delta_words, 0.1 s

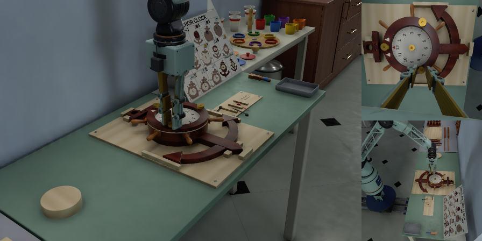R -36 564 1092, 0 100 0, 72 0 -69, 31. Base. Camera 657, -1 46 89, 100 1 0

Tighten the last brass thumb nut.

R right 0 ccw 20 B500500500
